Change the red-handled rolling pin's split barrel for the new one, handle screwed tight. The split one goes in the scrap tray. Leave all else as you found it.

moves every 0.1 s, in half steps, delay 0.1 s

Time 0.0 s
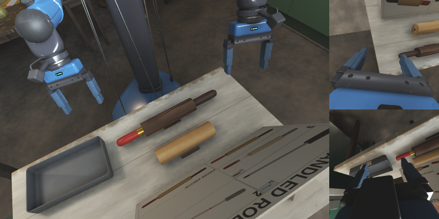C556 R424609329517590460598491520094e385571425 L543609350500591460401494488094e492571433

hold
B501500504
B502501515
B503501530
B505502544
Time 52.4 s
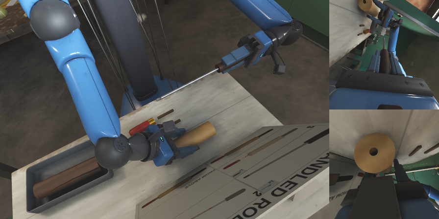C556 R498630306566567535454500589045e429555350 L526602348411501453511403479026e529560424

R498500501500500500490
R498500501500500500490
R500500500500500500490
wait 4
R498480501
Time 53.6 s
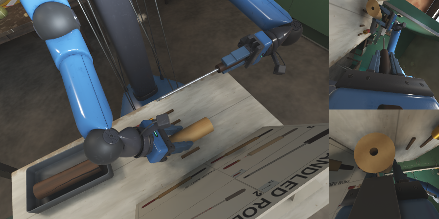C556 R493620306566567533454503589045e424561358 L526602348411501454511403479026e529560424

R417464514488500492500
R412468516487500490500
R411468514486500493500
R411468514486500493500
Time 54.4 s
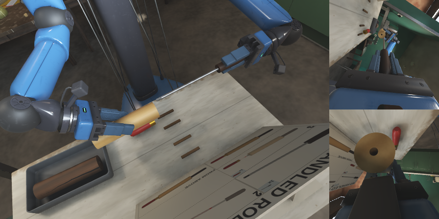C556 R457606312574565519456525586045e408569380 L526602348411501453511403479026e529560424

R504476511
R516486507
R512494504
R506498504
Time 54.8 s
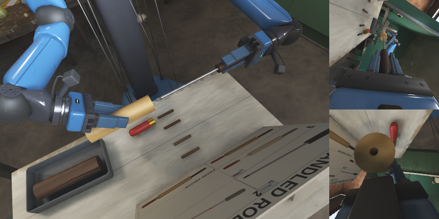C556 R459602313574564519456525586045e409570382 L526602348411501453511403479026e529560424

R501500504
hold
R500498500
hold
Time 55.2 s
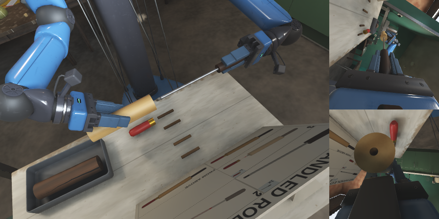C556 R459602314574564519456526586045e409570382 L526602348411501453511403479026e529560424

hold
R505498502
R509498505
R509498505
R506498504
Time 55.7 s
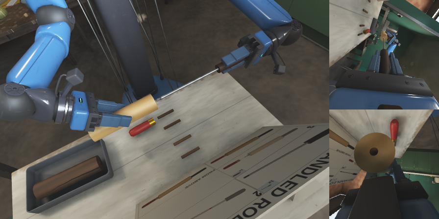C556 R461602314574564519456525586045e409570383 L526602348411501453511403479026e529560424

R505498502
R505498502
R509498505
R511498506
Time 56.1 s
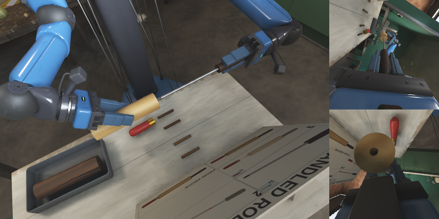C556 R462602315574564519456525586045e409570383 L526602348411501453511403479026e529560424

R507498506
hold
hold
hold
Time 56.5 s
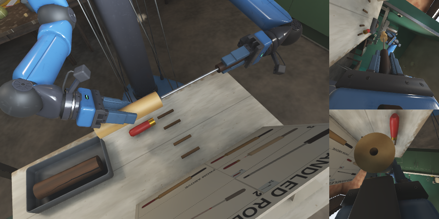C556 R463602316574564519456525586045e409570384 L526602348411501453511403479026e529560424

R514498507 L492498497
R530498516 L484498493498500501500
R543498522 L478500489497500499500
R549498526 L474500489497500499500
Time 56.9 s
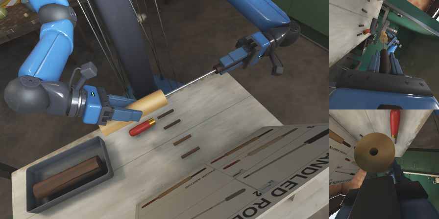C556 R469602319574564519456525586045e410570386 L523602347411501454510403480026e528561424

R552496529 L474498489497500499500
R552496529 L474498489497500499500
R552498527 L473500487497500499500
R550498528 L473500487
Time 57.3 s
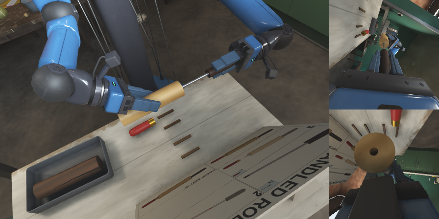C556 R481602325574564519456525586045e410570389 L517602344411501454509402481026e524562424

R542498524 L473498487498500501500
R533498517 L474498489497500499500
R522498513 L478498489
R514498507500500500523 L482498492498500501500
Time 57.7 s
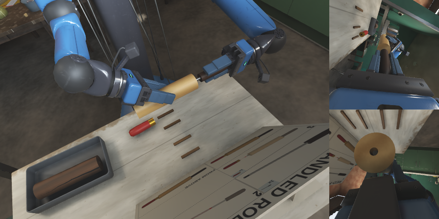C556 R489602329574564519456525586045e411571390 L512602341411501454508402482026e522563424

R506498504 L490498496
hold
hold
hold
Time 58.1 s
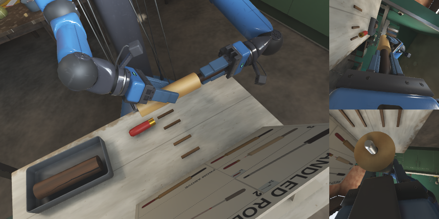C556 R490602329574564519456525586059e411571390 L511602340411501454508402483026e521563424

R500500500
hold
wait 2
R479486491
R458472480
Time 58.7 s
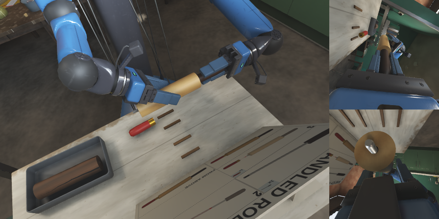C556 R489602329574564519456525586068e411571390 L511602340411501454508402483026e521563424

R439474471
R425486463
R419494459
R419500459
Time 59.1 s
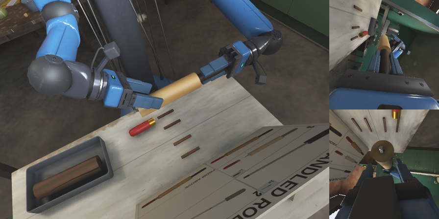C556 R475597322574564519456526586068e410570387 L511602340411501454508402483026e521563424

R422506462
R429514468503500503496
R454538486509500507500
R479562506515498511491
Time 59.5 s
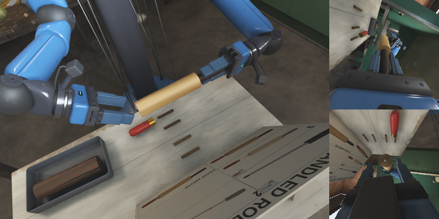C556 R459600314574564520456524587068e409569381 L511602340411501454508402483026e521563424

R497580520519498516500
R506584526519500516491
R508574525517500515500
R506556519513500512500
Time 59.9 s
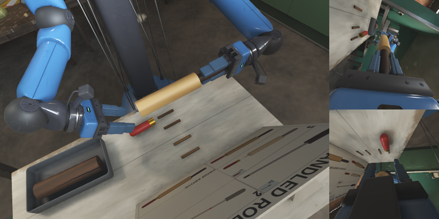C556 R459617318567568530454506588056e410569379 L511602340411501454508402483026e521563424

R502532510
R500512504
R501502502501500502500
hold
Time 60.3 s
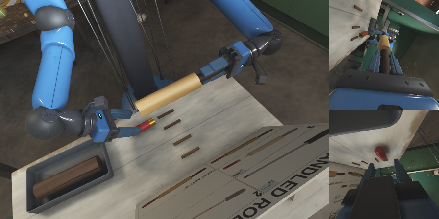C556 R459623320564569533454500589056e410569379 L511602340411501454508402483026e521563424

R500498500
hold
R500502500500500500492
R506512500500496500500
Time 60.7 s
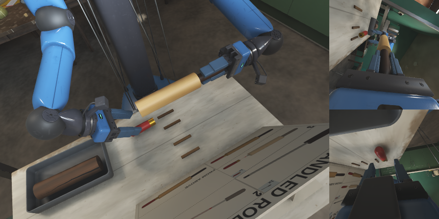C556 R459623320563570534453499589056e410569378 L511602340411501454508402483026e521563424

R513522499497492499500
R510530498
R502532499500498500500
R500528500
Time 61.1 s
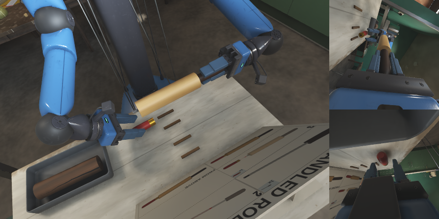C556 R461630320562569536450500587048e411568375 L511602340411501454508402483026e521563424

R500520500
R498510501
R499504503
hold
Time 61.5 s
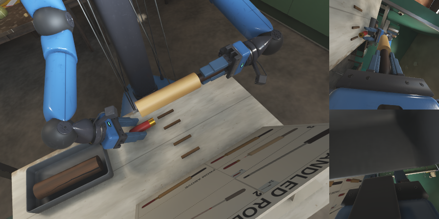C556 R461633320562569536450500587048e411568374 L511602340411501454508402483026e521563424

R501498502500500500460
R500498500500500500460
R500500500500500500460
R500500500500500500460
